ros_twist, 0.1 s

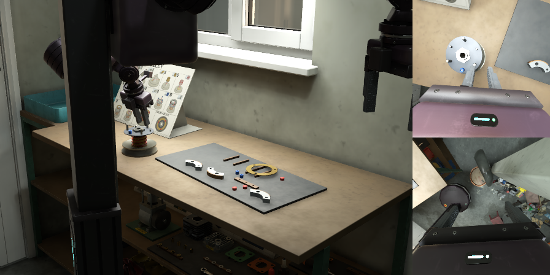R 343 -494 1227, 0 0 -100, 0 -100 0, 110. L 139 566 939, 25 25 -94, 54 -84 -7, 28. Base. Camera -236 -1201 1466, 31 90 -31, 94 -33 0

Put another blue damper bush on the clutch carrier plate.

right_twist: {linear: {x: 0.001, y: -0.005, z: -0.002}, angular: {x: 0.00, y: 0.00, z: 0.00}}
right_gripper: {position: 0.110}
left_twist: {linear: {x: 0.154, y: -0.172, z: -0.039}, angular: {x: 0.07, y: 0.33, z: -0.87}}
left_gripper: {position: 0.028}
cmd_vel: {linear: {x: 0.000, y: 0.000}, angular: {z: 0.00}}
